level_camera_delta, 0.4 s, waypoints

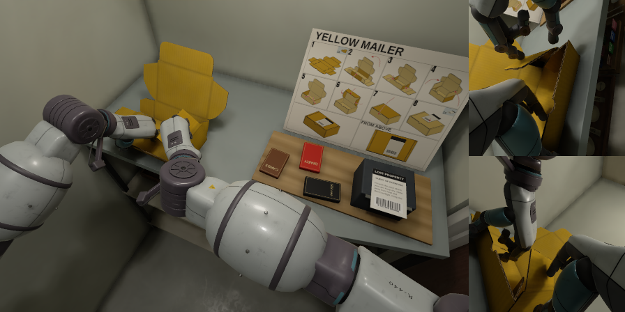R -139 519 434, 8 81 58, -30 -53 79, 36, tips 21 19 154, 21 97 155, 8 54 93. L -295 576 476, -31 89 34, -85 -10 -52, 42, tips 22 -13 153, 22 -97 154, 8 -54 93. Base. Camera 1463, -1 81 59, 100 1 0

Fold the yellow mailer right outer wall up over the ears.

R552503589500494501499t500500500i500498500m500500500 L550510581498494503502t499496500i501489501m500500500 B500500500
